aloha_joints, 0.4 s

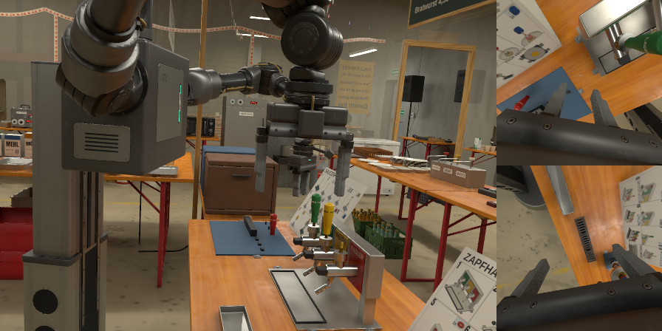R joints 141 47 -135 122 -69 25 -124, 437 -361 1169, 0 0 -100, 99 17 0, 110. L joints 108 50 -120 114 -70 4 -58, 470 357 1015, 0 0 -100, -49 -87 0, 42. Torso joints 825. Base. Camera 409 -988 1287, -8 99 -15, 99 9 7
[1.879, 0.864, -2.097, 1.981, -1.227, 0.069, -1.010, 0.38, 2.460, 0.815, -2.361, 2.124, -1.203, 0.443, -2.158, 1.00, 0.825, 0.000, 0.000, 0.000]

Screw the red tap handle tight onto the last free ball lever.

[1.837, 1.135, -2.168, 1.884, -1.197, 0.002, -0.945, 0.38, 2.459, 0.815, -2.361, 2.124, -1.204, 0.443, -2.157, 1.00, 0.825, 0.000, 0.000, 0.000]
